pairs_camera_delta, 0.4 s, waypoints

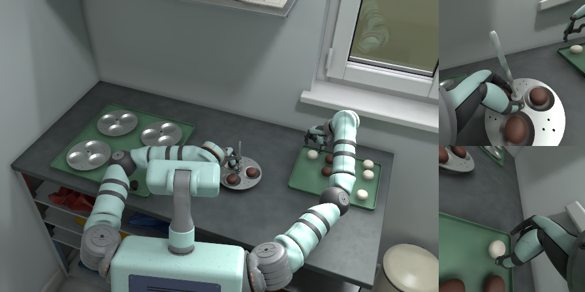R 349 2 1601, 0 73 68, -62 -54 58, 36, tips 12 5 104, 13 72 105, 5 37 62. L 65 71 1531, 48 63 60, 1 69 -73, 9, tips 14 -23 105, 13 -51 105, 5 -38 53. Base. Camera 1155, 0 -73 -68

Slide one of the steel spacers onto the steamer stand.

R: position x=+0 y=+0 z=+0 grip=+1 thumb thumb_x=+0 thumb_y=+0 thumb_z=+0 index index_x=+0 index_y=+0 index_z=+0 middle middle_x=+0 middle_y=+0 middle_z=-1 | L: position x=+0 y=+0 z=+0 rotation rx=-0.1 ry=+0.0 rz=+0.0 grip=+1 thumb thumb_x=+0 thumb_y=+1 thumb_z=+0 index index_x=+0 index_y=-1 index_z=+0 middle middle_x=+0 middle_y=+0 middle_z=+0 | base forward=+0 left=+0 turn_left=+0.0
